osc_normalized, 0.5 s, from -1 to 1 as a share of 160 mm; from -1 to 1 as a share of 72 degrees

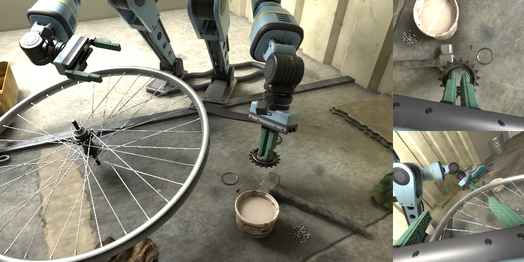R 378 -93 257, -11 99 -7, 94 8 -32, 110. L 392 353 93, 31 -1 -95, -44 -89 -13, 9. Camera 1023 417 619, -74 -29 -60, -37 93 0

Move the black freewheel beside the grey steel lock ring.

[0.000, 0.000, 0.000, 0.000, 0.000, 0.000, -1.00, -0.451, 0.372, -0.210, 0.004, -0.005, 0.300, 0.76]
